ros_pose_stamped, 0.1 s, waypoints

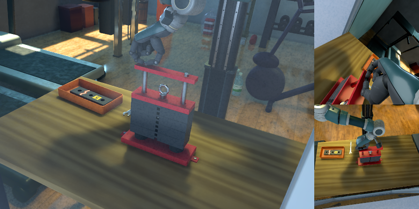R 475 -115 1077, -1 0 -100, 6 -100 0, 1, tips 17 34 106, 19 58 108, 6 43 65, -10 41 58, -21 41 52. Base. Camera 1184 241 1395, -80 -35 -49, -44 90 7
pose: {position: {x: 0.4753, y: -0.1146, z: 1.0770}, orientation: {x: -1.000, y: -0.029, z: 0.004, w: 0.001}}
gripper: {position: 0.0014}
thumb: {thumb_x: 0.0174, thumb_y: 0.0344, thumb_z: 0.1057}
index: {index_x: 0.0192, index_y: 0.0581, index_z: 0.1082}
middle: {middle_x: 0.0065, middle_y: 0.0434, middle_z: 0.0646}
ring: {ring_x: -0.0095, ring_y: 0.0406, ring_z: 0.0575}
little: {little_x: -0.0215, little_y: 0.0405, little_z: 0.0521}
base: {forward: 0.0000, left: 0.0000, turn_left: 0.000}

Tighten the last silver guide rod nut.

pose: {position: {x: 0.4760, y: -0.1143, z: 1.0755}, orientation: {x: -0.992, y: 0.127, z: 0.004, w: 0.002}}
gripper: {position: 0.0000}
thumb: {thumb_x: 0.0182, thumb_y: 0.0399, thumb_z: 0.1033}
index: {index_x: 0.0197, index_y: 0.0508, index_z: 0.1041}
middle: {middle_x: 0.0061, middle_y: 0.0434, middle_z: 0.0639}
ring: {ring_x: -0.0095, ring_y: 0.0407, ring_z: 0.0573}
little: {little_x: -0.0212, little_y: 0.0407, little_z: 0.0516}
